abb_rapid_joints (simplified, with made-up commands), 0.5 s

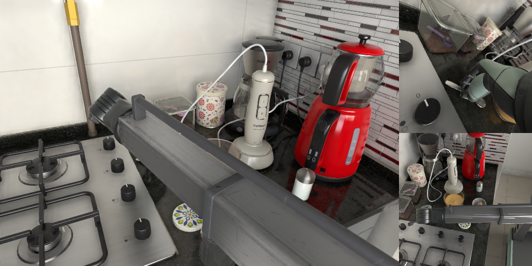R joints 76 90 232 238 -37 -85 73, 160 -898 17, -5 8 -100, -86 -50 0, 4, tips 14 36 125, 23 55 126, 6 56 125, -10 41 60. Torso joints 609. Camera 341 -259 493, -40 -77 -50, -90 44 4
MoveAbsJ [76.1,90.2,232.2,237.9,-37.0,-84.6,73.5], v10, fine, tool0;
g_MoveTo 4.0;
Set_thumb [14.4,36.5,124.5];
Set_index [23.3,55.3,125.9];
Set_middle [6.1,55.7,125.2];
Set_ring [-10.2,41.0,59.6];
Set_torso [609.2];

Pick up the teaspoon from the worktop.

MoveAbsJ [76.5,94.1,224.5,230.0,-35.5,-81.8,62.7], v100, fine, tool0;
g_MoveTo 0.0;
Set_thumb [17.4,52.5,118.5];
Set_index [21.4,45.5,122.0];
Set_middle [5.6,47.9,121.3];
Set_ring [-10.2,42.2,56.2];
